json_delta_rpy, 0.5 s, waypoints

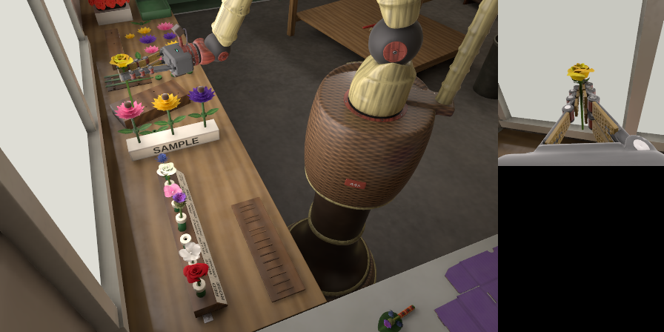R 255 -670 1259, 76 -66 0, -66 -76 0, 5. Base. Camera 936 -107 1772, -65 -21 -73, -30 95 0

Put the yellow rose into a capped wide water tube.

{"arm": {"position": {"x": 151.7, "y": 149.1, "z": -23.0}, "rotation": {"roll": 0.2, "pitch": -0.1, "yaw": 8.2}, "grip": 0.05}, "base": {"forward": 0.1, "left": 0.1, "turn_left": 0.0}}
